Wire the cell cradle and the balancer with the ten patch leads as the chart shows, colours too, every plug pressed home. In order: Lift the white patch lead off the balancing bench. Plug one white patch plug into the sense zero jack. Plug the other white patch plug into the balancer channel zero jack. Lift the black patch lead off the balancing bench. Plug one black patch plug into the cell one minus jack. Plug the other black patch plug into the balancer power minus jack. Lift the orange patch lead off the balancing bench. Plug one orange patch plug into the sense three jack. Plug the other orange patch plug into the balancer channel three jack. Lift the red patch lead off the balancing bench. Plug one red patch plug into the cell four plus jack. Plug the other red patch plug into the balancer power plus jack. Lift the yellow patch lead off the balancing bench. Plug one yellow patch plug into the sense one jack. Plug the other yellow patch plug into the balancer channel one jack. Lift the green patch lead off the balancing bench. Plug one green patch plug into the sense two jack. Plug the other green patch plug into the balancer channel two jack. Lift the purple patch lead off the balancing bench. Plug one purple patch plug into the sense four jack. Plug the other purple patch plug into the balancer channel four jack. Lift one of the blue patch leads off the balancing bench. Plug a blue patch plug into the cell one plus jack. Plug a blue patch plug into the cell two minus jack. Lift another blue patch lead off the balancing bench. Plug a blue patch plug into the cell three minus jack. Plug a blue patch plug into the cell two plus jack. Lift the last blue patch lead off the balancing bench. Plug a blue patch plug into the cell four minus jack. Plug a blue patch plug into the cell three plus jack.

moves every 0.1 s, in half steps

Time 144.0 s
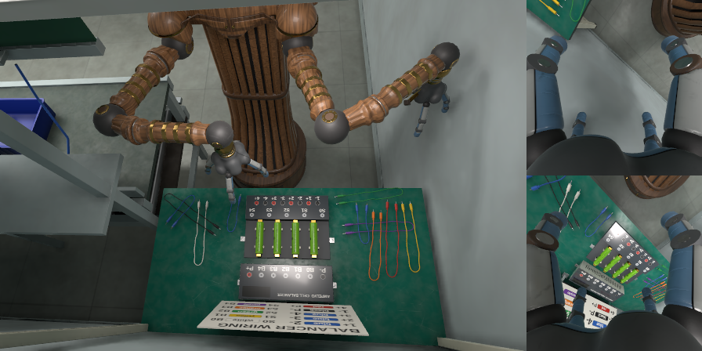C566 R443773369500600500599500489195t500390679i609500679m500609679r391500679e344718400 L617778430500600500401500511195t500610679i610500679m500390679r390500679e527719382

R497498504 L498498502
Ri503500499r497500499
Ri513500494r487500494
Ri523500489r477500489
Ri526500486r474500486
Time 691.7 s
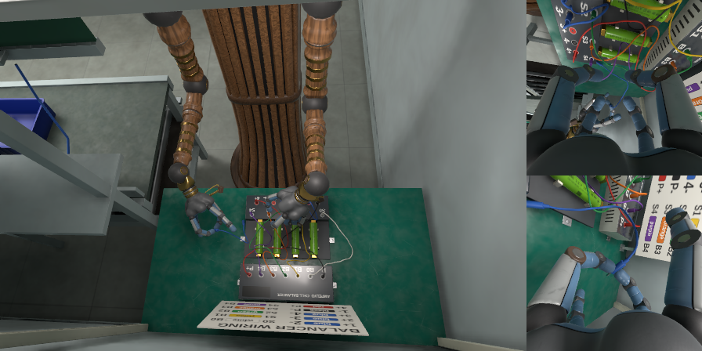C566 R413821324543555428450448431005t500488661i616500677m501513661r384500677e395776480 L479807336451587489575535444060t500540679i540500679m500460679r460500679e521776444

R492474460464486506500
R494474464464488506500
R494472468464490508500
R495472472464490508500
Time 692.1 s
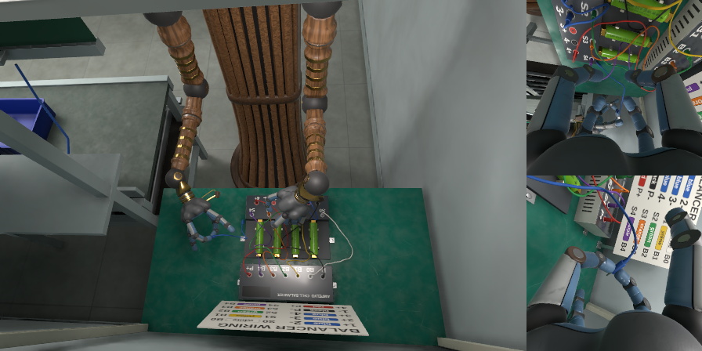C566 R411814316547536420460428444005t500488661i616500677m501513661r384500677e395777475 L479807336451587489575535444060t500540679i540500679m500460679r460500679e521776444

R495474478464490508500
R497474484464490510500m497484487
R497472488465492512500
R497470488465494512500
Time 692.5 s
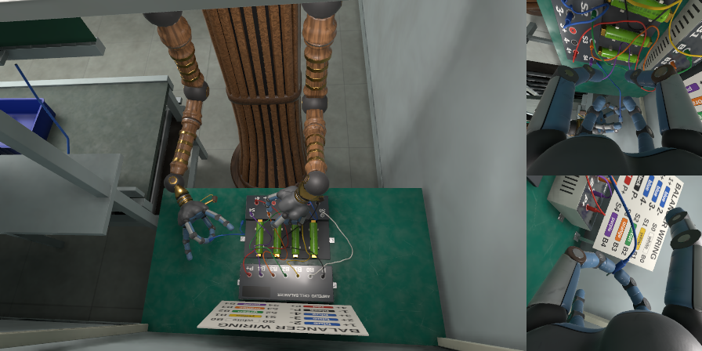C566 R410808312551518416470412463004t500488661i616500677m500512661r384500677e396777472 L479807336451587489575535444060t500540679i540500679m500460679r460500679e521776444

R498470490467494514500
R498468492467496518500
R500464492469496520500
R500466494471496519500
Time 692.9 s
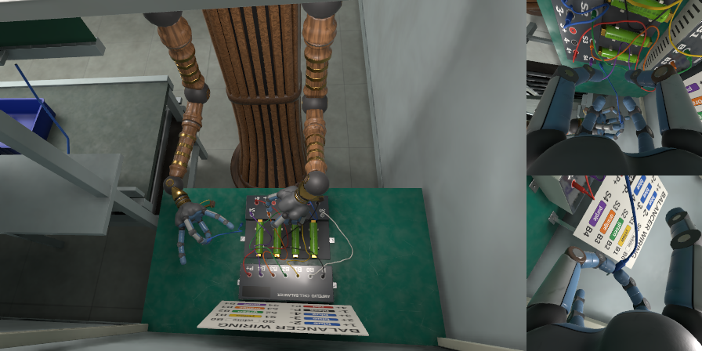C566 R410800309553505415484402485004t500488661i616500677m500512661r384500677e397777469 L479807336451587489575535444060t500540679i540500679m500460679r460500679e521776444

R500472498477498517500
R500480500483500513500
R500488500490500506500
hold
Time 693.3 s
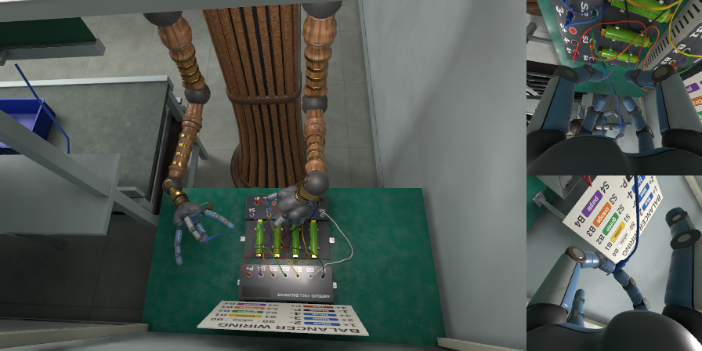C566 R410796308553500415492400495004t500488661i616500677m500512661r384500677e397777468 L479807336451587489575535444060t500540679i540500679m500460679r460500679e521776444

hold
hold
hold
hold
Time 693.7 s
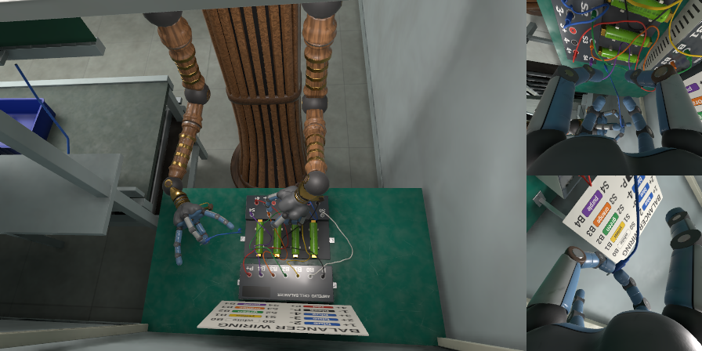C566 R410797308553500415492400495004t500488661i616500677m500512661r384500677e397777468 L479807336451587489575535444060t500540679i540500679m500460679r460500679e521776444

hold
hold
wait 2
Rt500511491m498484488
hold
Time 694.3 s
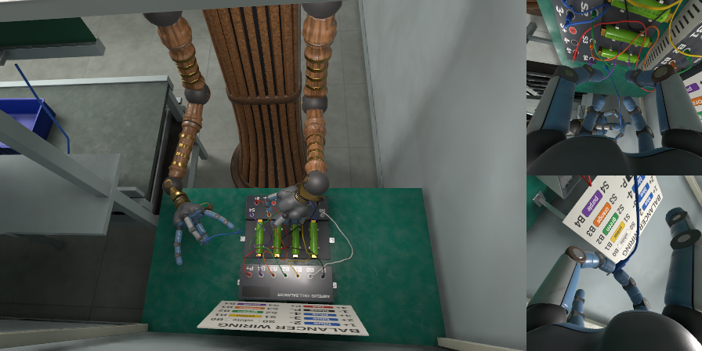C566 R410797308553500415492400495004t500488661i616500677m500512661r384500677e397777468 L479807336451587489575535444060t500540679i540500679m500460679r460500679e521776444

hold
hold
hold
R502496506
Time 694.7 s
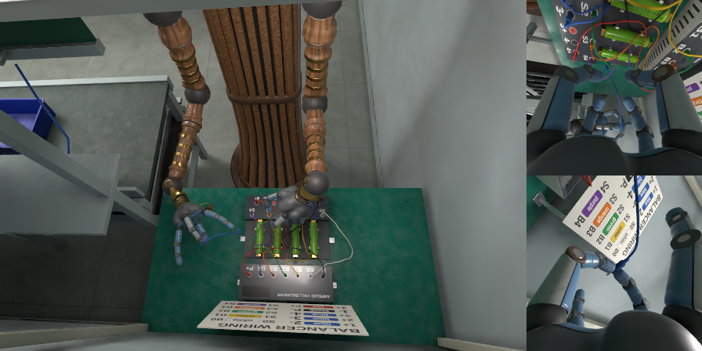C566 R410796309553500415492400495004t500489661i616500677m500512661r384500677e397777468 L479807336451587489575535444060t500540679i540500679m500460679r460500679e521776444

R503490526
R504484550
R505480572e479494571
R506476580e476490577
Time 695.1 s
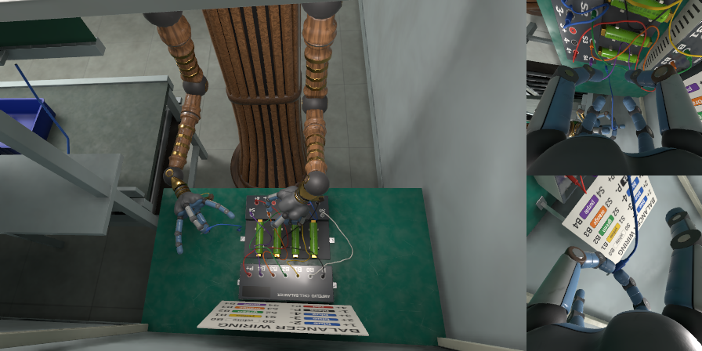C566 R411793320553501415492400495004t500489661i616500677m500512661r384500677e395776479 L479807336451587489575535444060t500540679i540500679m500460679r460500679e521776444

R505472566
R504470544
R503468520
R502466506
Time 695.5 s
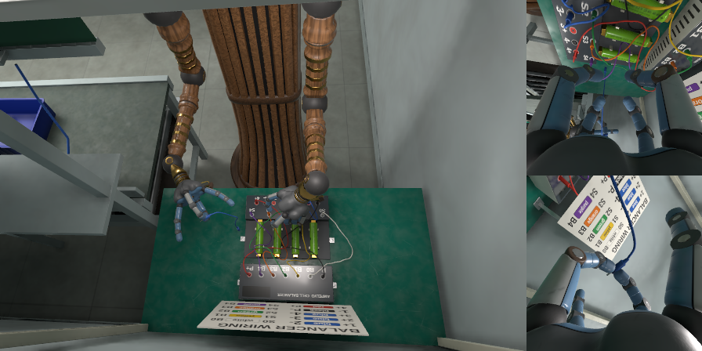C566 R411786328553500415492400495004t500489661i616500677m500512661r384500677e392774490 L479807336451587489575535444060t500540679i540500679m500460679r460500679e521776444

R498462500
R494458500 L498498502
R490456498 L482500507498496500500
R488454497 L462506510498488500500
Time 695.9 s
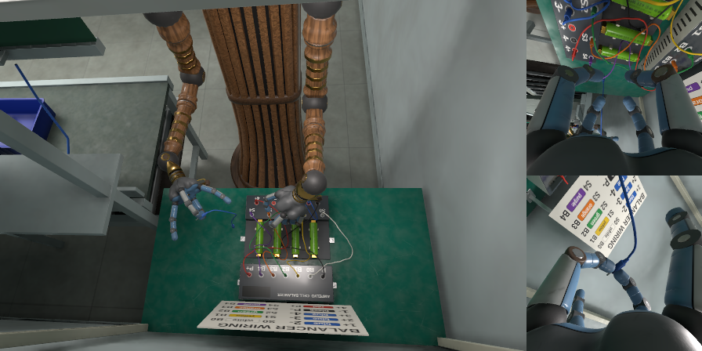C566 R409777328553500415492400495004t500489661i616500677m500512661r384500677e391774490 L476808337451586487577535446060t500540679i540500679m500460679r460500679e521776444

R488454495 L441510513500480500500
R488456495 L423512516500476500500
R488456497 L415514518500474500500
R486454497 L411516518500472500500
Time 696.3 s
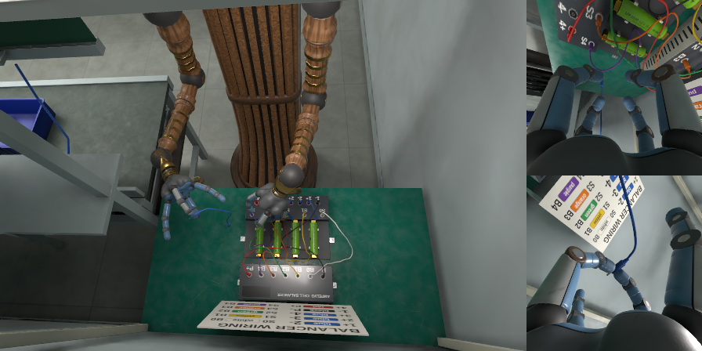C566 R406768326553500415492400495004t500489661i616500677m500512661r384500677e391774488 L459811340455587480585535462060t500540679i540500679m500460679r460500679e520777450

R488454495 L411514518498472500500
R488454495 L411514518498474502500
R488454495 L413514518498474502500
R490456496 L419512516498474500500
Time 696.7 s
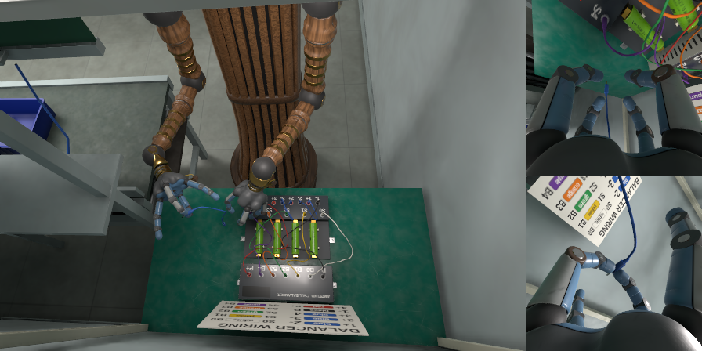C566 R403758325553500415492400495004t500489661i616500677m500512661r384500677e392775484 L439815343460587470592535480060t500540679i540500679m500460679r460500679e519777452

R488456497 L437510515498480500500
R490460496 L454506510498486502500
R496476498 L476502507500492502500
hold
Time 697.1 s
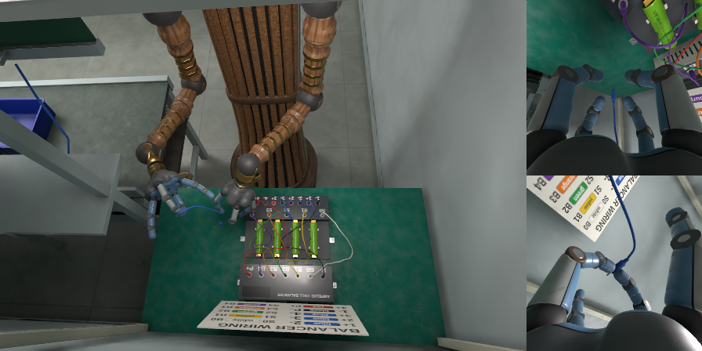C566 R401751324553500415492400495004t500489661i616500677m500512661r384500677e393776481 L431816344463587466593535489060t500540679i540500679m500460679r460500679e517777451

hold
hold
hold
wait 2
L504500502
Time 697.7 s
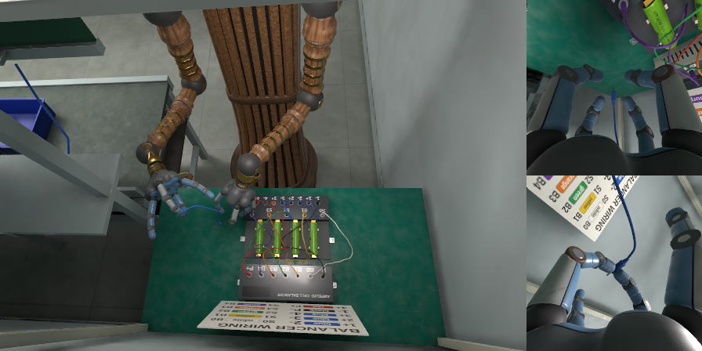C566 R401751324553500415492400495004t500489661i616500677m500512661r384500677e393776481 L431816344463587466593535489060t500540679i540500679m500460679r460500679e517777451

hold
hold
hold
hold
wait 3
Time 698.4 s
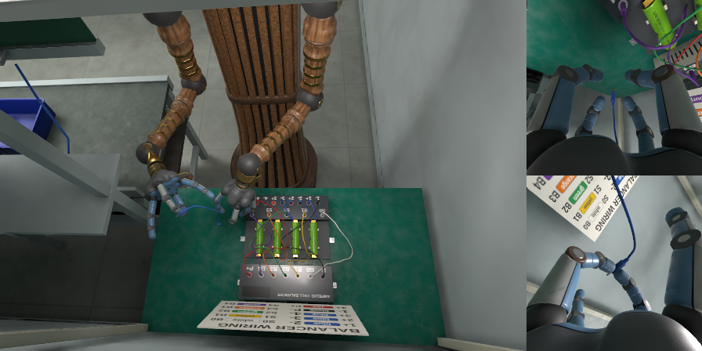C566 R401751324553500415492400495004t500489661i616500677m500512661r384500677e393776481 L431816344463587466593535489060t500540679i540500679m500460679r460500679e517777451

hold
hold
hold
hold
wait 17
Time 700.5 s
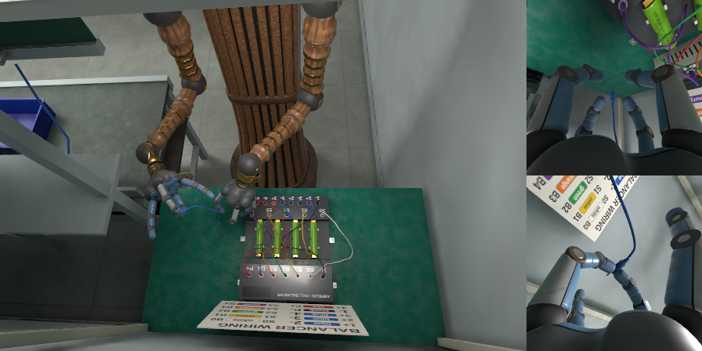C566 R401751324553500415492400495004t500489661i616500677m500512661r384500677e393776481 L431816344463587466593535489060t500540679i540500679m500460679r460500679e517777451

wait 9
Rm498485489
hold
hold
hold
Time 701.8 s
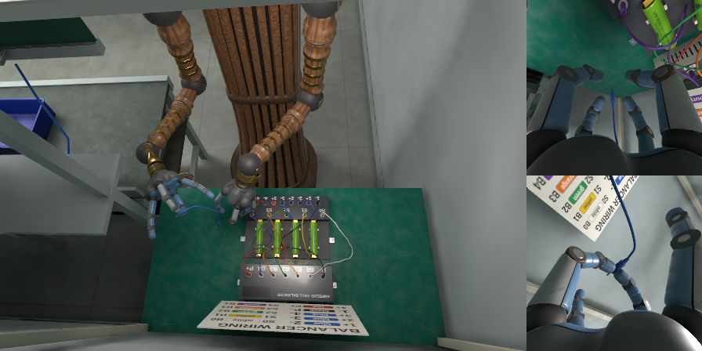C566 R401751324553500415492400495004t500489661i616500677m500512661r384500677e393776481 L431816344463587466593535489060t500540679i540500679m500460679r460500679e517777451

hold
hold
hold
hold
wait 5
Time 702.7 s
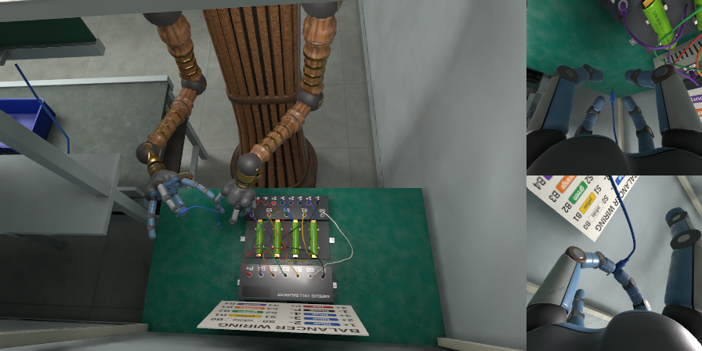C566 R401751324553500415492400495004t500489661i616500677m500512661r384500677e393776481 L431816344463587466593535489060t500540679i540500679m500460679r460500679e517777451

hold
hold
hold
hold
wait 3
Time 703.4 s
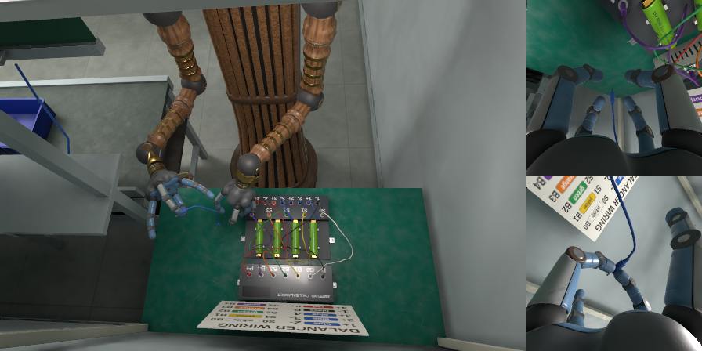C566 R401751324553500415492400495004t500489661i616500677m500512661r384500677e393776481 L431816344463587466593535489060t500540679i540500679m500460679r460500679e517777451

hold
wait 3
L498500500494500504500t500496500i496500500m500504500r504500500
L494502496488500511500t500497499i496500499m500504499r504500499
L490504494485500515500t500493498i491500497m500509497r510500497
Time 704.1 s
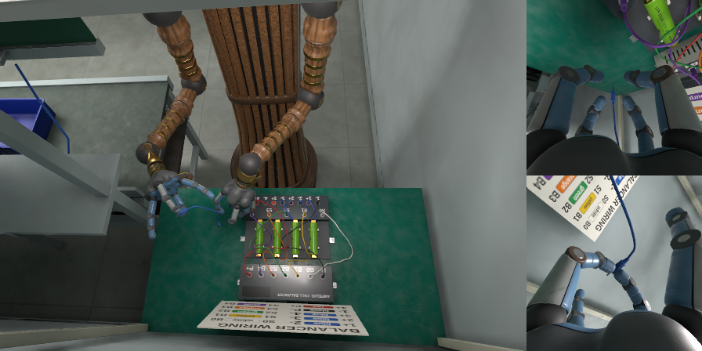C566 R401751324553500415492400495004t500489661i616500677m500512661r384500677e393776481 L430816344460584463591538487055t500537679i537500679m500463679r463500679e518777453

Rm498484488 L486506493483500517500t500498500i497500500m500503500r503500500
L477504483487500515500t500498499i497500499m500503499r503500499
L469502473492500508500t500501501i502500502m500498502r498500502
L466500470496500504500t500497501i497500501m500502501r503500501
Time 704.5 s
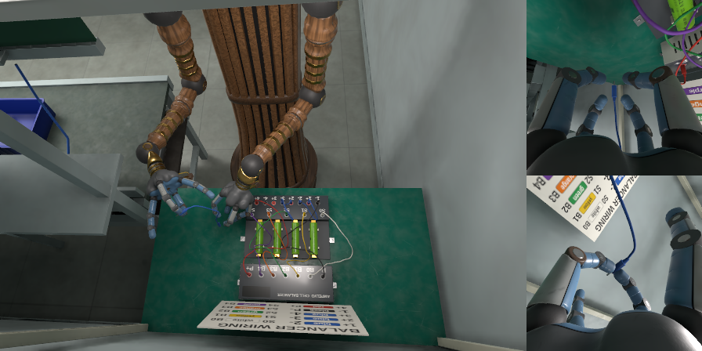C566 R401751324553500415492400495004t500489661i616500677m500512661r384500677e393776481 L424817339452576456588545484048t500534678i534500678m500466678r467500678e519777454

L469500471
L475498479t500496500i496500500m500504500r504500500
R502496504 L481496485t500496498i495500498m500506498r506500498
L492498494t500499500i499500500m500502500r501500500
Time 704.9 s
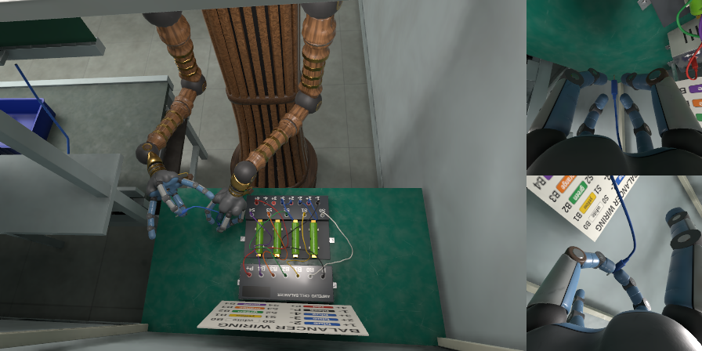C566 R401751324553500415492400495004t500489661i616500677m500512661r384500677e393776481 L418818334452575456587546483041t500530678i530500678m500470678r470500679e515777447

Lt500497499i496500498m500504498r504500498
Lt500494498i491500496m500508496r509500496
Lt500497501i497500501m500503501r503500501
Lt500498501
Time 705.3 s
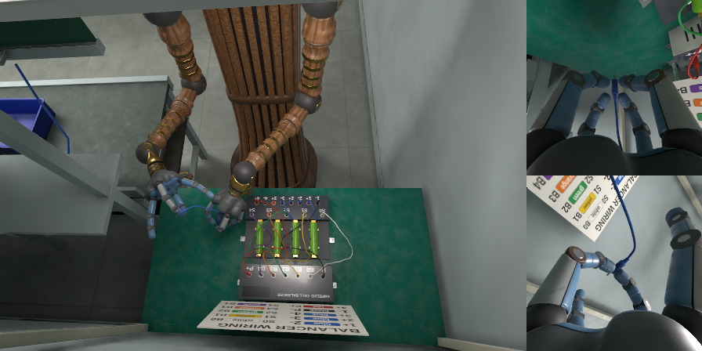C566 R401751324553500415492400495004t500489661i616500677m500512661r384500677e393776481 L418817333452575455587546483030t500525677i524500676m500476676r477500676e515777447

Lt500499502i501500503m500499503r499500503
Lt500496501i497500501m500503501r504500501
Lt500495500i495500500m500505500r505500500
Lt500494500i494500500m500505500r506500500
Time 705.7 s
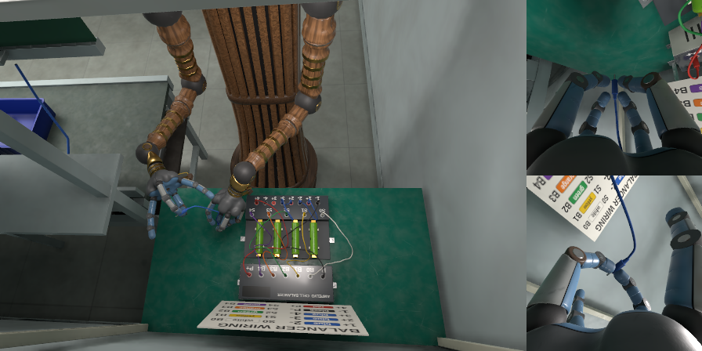C566 R401751324553500415492400495004t500489661i616500677m500512661r384500677e393776481 L418817333452575455587546483026t500522679i523500679m500476679r478500679e515777447

Lt500494500i494500500m500506500r506500500
Lt500495500i494500500m500506500r506500500
Lt500494500i494500500m500506500r506500500
Lt500494499i494500499m500506499r506500499
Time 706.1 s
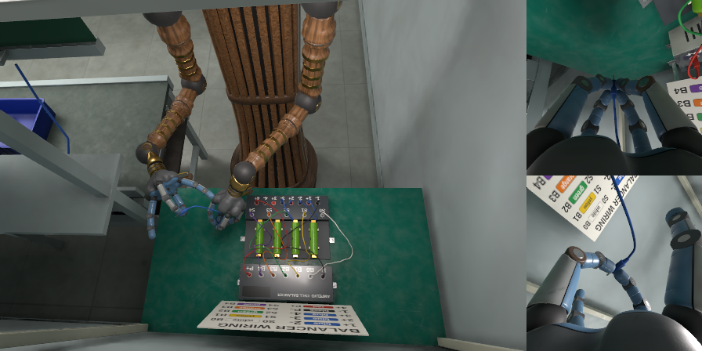C566 R401751324553500415492400495004t500489661i616500677m500512661r384500677e393776481 L418817333452575455587546483013t500515679i517500680m500483679r484500680e515777447

Lt500494499i493500499m500506499r507500499
Lt500497498i495500497m500505497r506500497
Lt500493495i488500493m500512493r512500493
Lt500489492i482500488m500518488r518500488
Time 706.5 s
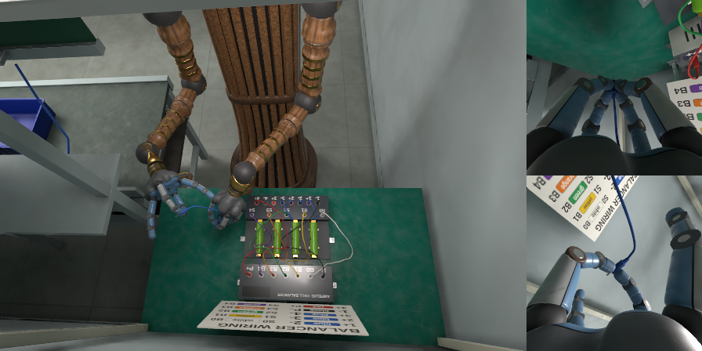C566 R401751324553500415492400495004t500489661i616500677m500512661r384500677e393776481 L418817333452575455587546483009t500513679i515500680m500485679r487500680e515777447

Lt500488492i481500488m500518489r518500488
Lt500488493i482500489r517500489
Lt500489494m499516491
Lr517499490
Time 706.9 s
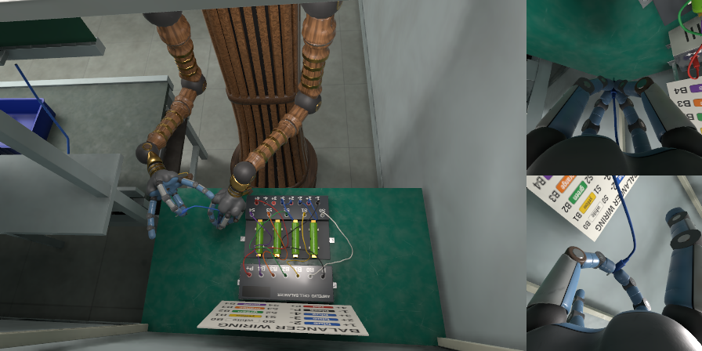C566 R401751324553500415492400495004t500489661i616500677m500512661r384500677e393776481 L418817333452575455587546483007t500513678i514500679m500486678r488500678e515777447

hold
Lt500488493i481500488m499518490r518499489
L502488502t500484490i476500484m499522486r523499485
L502478502m499523486
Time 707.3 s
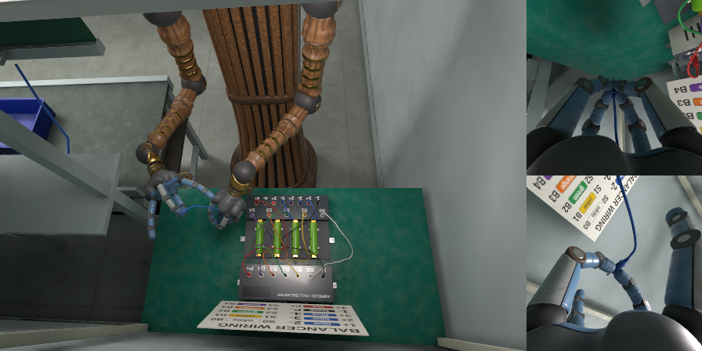C566 R401751324553500415492400495004t500489661i616500677m500512661r384500677e393776481 L418816333452575455587546483006t500512678i514500679m500486678r488500678e515777447

L502482502
L502492502i476501484
hold
hold
R512500505500498502500 L512498509502496498500
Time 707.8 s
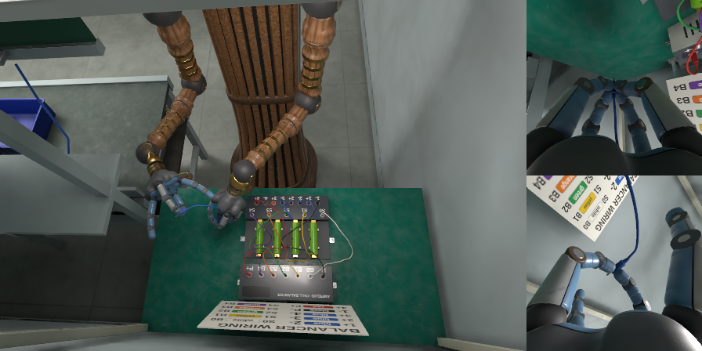C566 R401751324553500415492400495004t500489661i616500677m500512661r384500677e393776481 L418814333452575455587546483006t500512678i514500679m500486678r488500678e514776447

R522500509500496502500 L525498521506492496500
R532502506500494502500e492498500 L538498530510486496500
R538506502500492504500 L548498536512482493500
R540514496502488506500 L554498539512480491500
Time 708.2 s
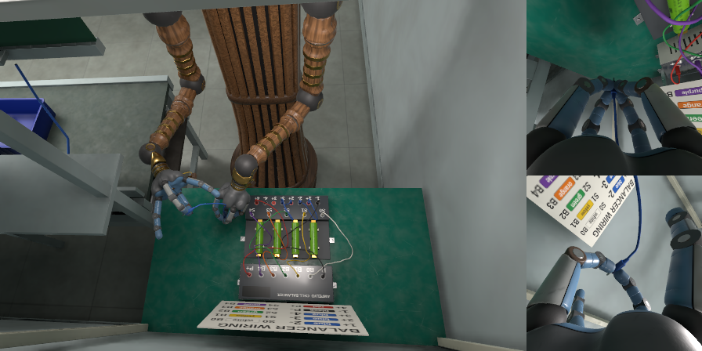C566 R407752324557501418494400495004t500489661i616500677m500512661r384500677e392776481 L426815339459580456590543495006t500512678i514500679m500486678r488500678e517777452

R541520486502486506500 L554498541514478491500
R539526476502484506500 L556500543516476491500
R537536470502482508500 L558500541516476491500
R538546466502482508500 L558500541516478491500
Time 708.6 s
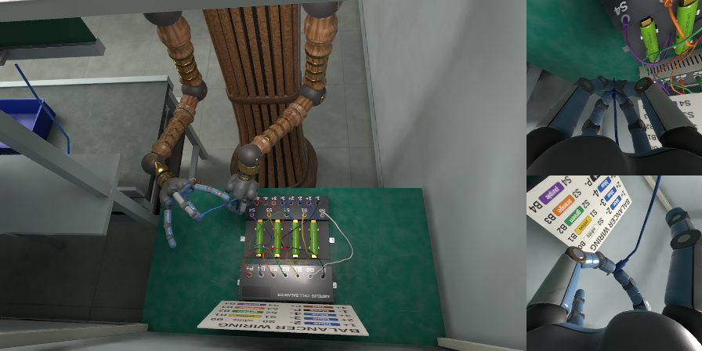C566 R416759319566505425500400493004t500489661i616500677m500512661r384500677e394777471 L438815349471587459591537516006t500512678i514500679m500486678r488500678e521777458

R540552466504482508500 L556498543516478491500
R541560472504482510500 L558498543515476489500
R543566480502482510500 L558500543515476489500
R547572488502484508500t500511492m498483487 L556508543516478491500
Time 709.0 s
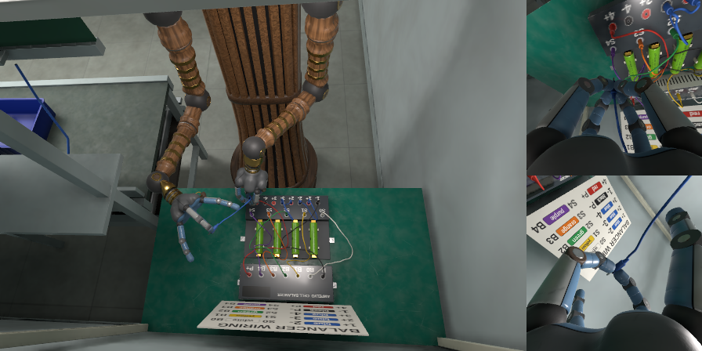C566 R425773313576510436507401492004t500489661i616500677m500512661r384500677e399777458 L451815358484592465589529535006t500512678i514500679m500486678r488500678e523777463

R548576496504486508500 L554518541514480491500
R540584498504486508500m500483486 L544532532512484491500
R530592499502488506500 L531548523508488494500
R518590495502492506500 L519556511504492498500
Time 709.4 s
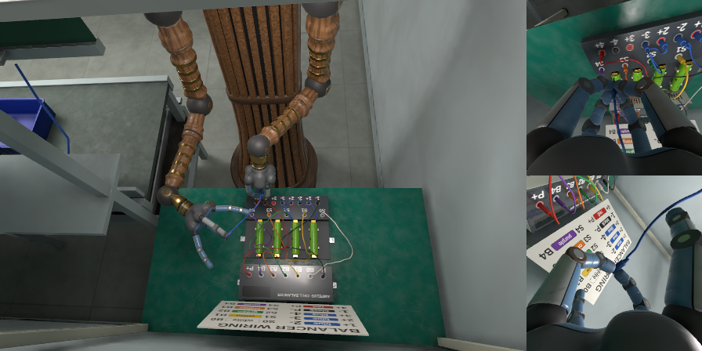C566 R434793312582515444512401491004t500489661i616500677m501513662r384500677e401776452 L461822365493596472585521548006t500512678i514500679m500486678r488500678e526777468

R508582496502496504500 L508560506502496498500e510500504
R502572498502498504500 L502560504
R500562502 L500558504
R500548504 L502548504
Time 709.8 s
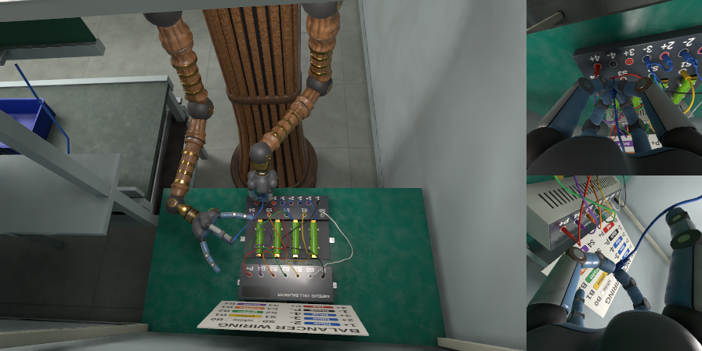C566 R435810311583517447514401491004t500489661i616500677m501513662r384500677e402776447 L462836366495596473584519550006t500512678i514500679m500486678r488500678e528777469

R500536504 L502536504500500502500
R502518502 L500518502i475502483m499522486r523498485
R502504502500500500500
Li476500484m500523485r524500484
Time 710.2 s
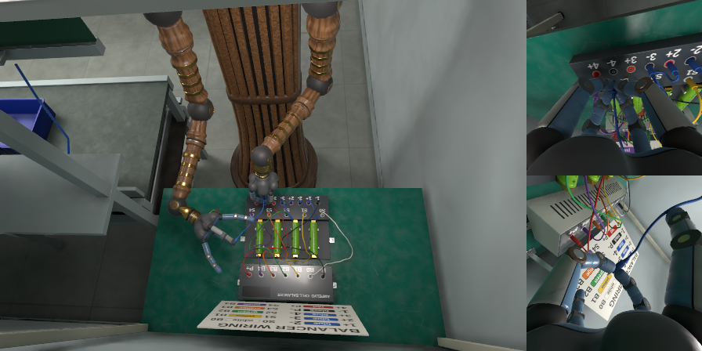C566 R435815311583517446514401491004t500489661i616500677m501513662r384500677e403776446 L462841366494596473584520550006t500512678i514500678m500486678r488500678e528777469

hold
R500498502500500502500
hold
L502504502
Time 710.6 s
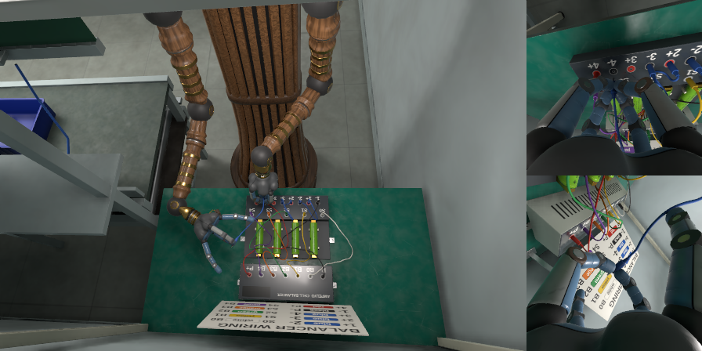C566 R435815311583517446515402491004t500489661i616500677m501513662r384500677e403776446 L462841366494596473584520550006t500512678i514500679m500487678r488500678e528777469

L500514502
L500518502
L500516502502500502500
L500514502
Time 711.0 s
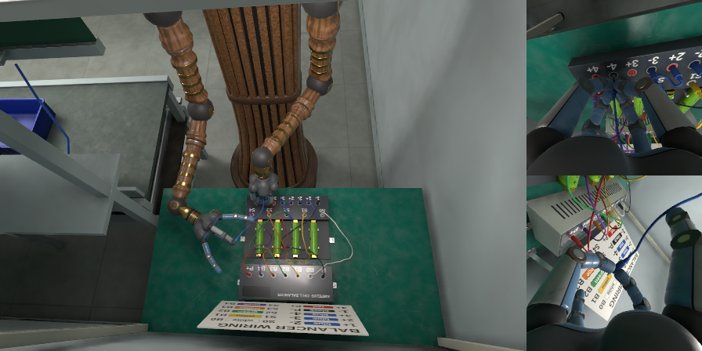C566 R435815311583517446515402491004t500489661i616500677m501513662r384500677e403776446 L462845366493596474584520550006t500512678i514500679m500487678r488500678e528777469

L500510502
L502508502
L502508502
L502506502
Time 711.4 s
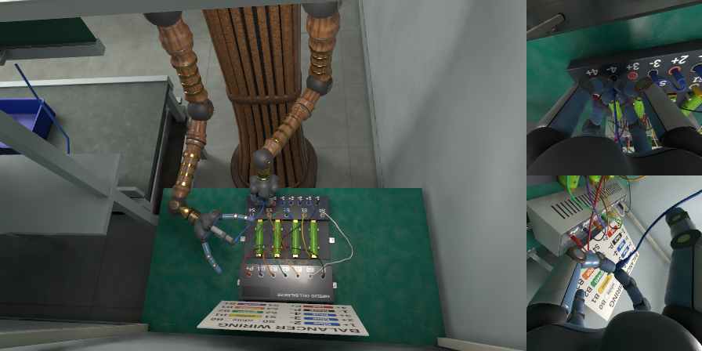C566 R435815311583517446515402491004t500489661i616500677m501513662r384500677e403776446 L462847366493596474584520550006t500512678i514500679m500487678r488500678e528777469

L500504502
hold
hold
L500506502t500481488i472500481m500527482r528500481
